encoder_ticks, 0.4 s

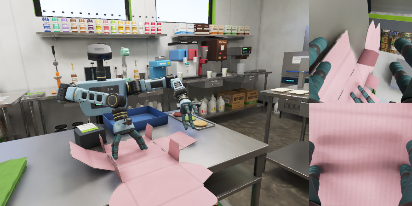R joints 103 2 -110 49 -85 63 -49, 679 -21 23, 45 5 -89, 12 -99 1, 112, tips 19 -66 131, 19 66 131, -19 65 132, -19 -67 131. L joints 114 70 -119 99 -100 19 19, 652 309 90, 84 -31 -44, 41 -15 90, 84, tips 19 50 131, 19 -50 131, -19 -51 131, -19 50 131. Torso joints 569. Base. Camera 1343 -209 390, -88 41 -24, 43 90 -5
3220,2076,794,2605,1081,2769,1492,112,19,-66,131,19,66,131,-19,65,132,-19,-67,131,3350,2844,689,3174,907,2268,2267,84,19,50,131,19,-50,131,-19,-51,131,-19,50,131,569,0,0,2048

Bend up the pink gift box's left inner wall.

3213,2065,784,2597,1072,2768,1491,112,19,-66,131,19,66,131,-19,65,131,-19,-57,134,3257,2835,739,3225,647,2268,2510,85,19,50,131,19,-50,131,-19,-51,131,-19,51,131,569,0,0,2048
